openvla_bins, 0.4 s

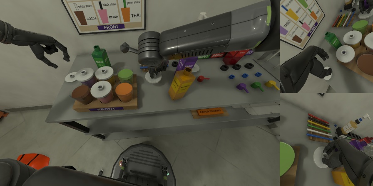R 69 -95 476, 4 55 83, 45 -75 48, 16, tips 15 34 124, 24 66 125, 6 64 125, -10 40 60, -21 41 54. L -342 -135 400, 3 55 83, -50 73 -47, 38, tips 15 -20 124, 23 -73 126, 6 -73 125, -10 -40 66, -22 -39 59. Base. Head 10 45. Camera 426, -3 -55 -83

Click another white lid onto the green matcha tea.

82 102 78 126 101 89 4 128 128 128 128 128 128 128 128 128 128 129 126 128 128 126 128 128 128 128 128 128 100 128 128 128 128 128 128 128 128 128 128 128 128 128 128 128 128 128 128 128 128
